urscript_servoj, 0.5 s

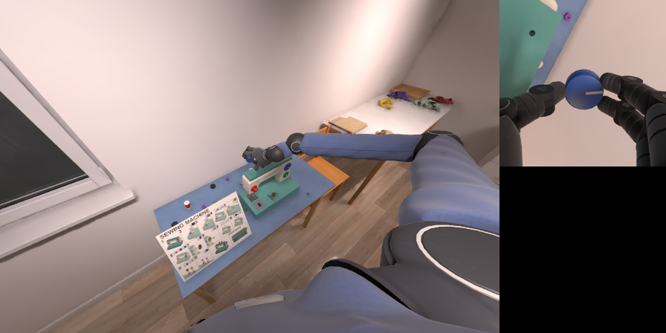R joints 62 65 -82 119 -29 -40 73, 803 -288 1088, 72 19 -67, 45 60 66, 37, tips 0 -30 176, 15 29 178, -15 29 178. Torso joints 927. Base. Head -20 45. Camera 133 -37 1745, 66 -24 -71, -34 -94 0
servoj([1.0842, 1.1263, -1.4380, 2.0821, -0.5138, -0.7025, 1.2738])
rq_move(194)
set_thumb([0.000, -0.030, 0.176])
set_index([0.015, 0.029, 0.178])
set_middle([-0.015, 0.029, 0.178])
set_torso([0.927])
set_base([0.000, 0.000, 0.0000])
set_head([-0.3494, 0.7845])

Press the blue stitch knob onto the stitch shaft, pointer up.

servoj([0.8107, 1.4005, -1.5102, 2.1104, 0.2820, -0.4433, 1.0302])
rq_move(218)
set_thumb([0.000, -0.007, 0.168])
set_index([0.015, 0.010, 0.173])
set_middle([-0.015, 0.011, 0.172])
